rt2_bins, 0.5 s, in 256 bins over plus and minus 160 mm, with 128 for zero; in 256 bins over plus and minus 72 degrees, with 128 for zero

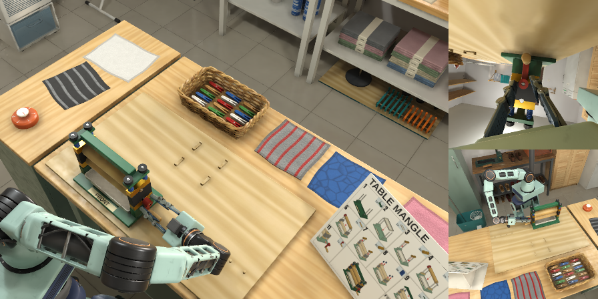R 301 -200 91, 40 88 -25, -88 29 -38, 36. Base. Camera -270 -619 1253, 58 20 -79, 37 -93 3

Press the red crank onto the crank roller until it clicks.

0 114 94 155 128 128 128 189 128 128 128
